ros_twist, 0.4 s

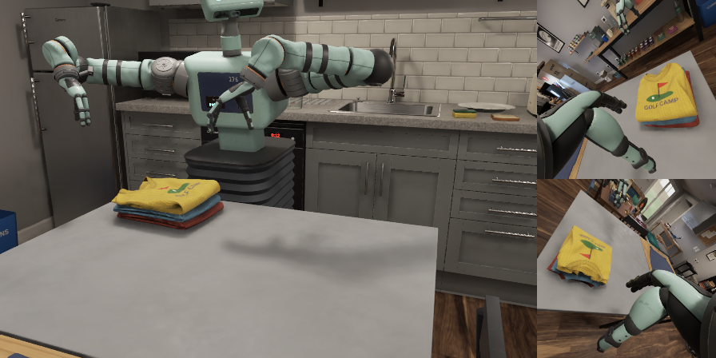R 477 -262 1043, 0 0 -100, 57 82 0, 81, tips 13 -10 103, 18 88 104, 3 90 105. L 450 178 1044, 0 0 -100, -58 82 0, 81, tips 13 10 103, 18 -89 104, 3 -90 106. Base. Camera 1472 659 1242, -90 -34 -28, -35 94 0

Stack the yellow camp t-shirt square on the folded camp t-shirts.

finished: true
